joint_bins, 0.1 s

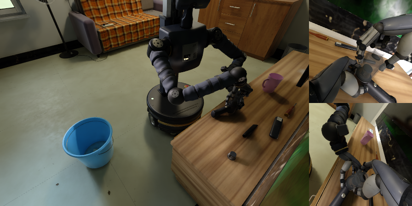R joints 64 9 -59 92 74 -80 -17, 475 102 579, -1 -1 -100, 3 100 -1, 44, tips 15 17 124, 25 76 125, 6 76 125, -10 42 56, -22 42 51. L joints 25 54 -63 131 -15 -53 142, 476 103 505, 44 -75 -50, -86 -51 0, 46, tips 15 -14 124, 21 -74 126, 4 -76 125, -13 -74 122, -27 -72 109. Torso joints 289. Base. Camera 858 -635 1171, -66 32 -68, 46 89 -2

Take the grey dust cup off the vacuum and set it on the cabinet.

129 126 129 122 134 125 115 78 128 128 128 128 128 128 128 128 128 128 128 128 128 128 128 128 128 128 128 128 128 128 83 128 128 128 128 128 128 128 128 128 128 128 128 128 128 128 128 128 128 128
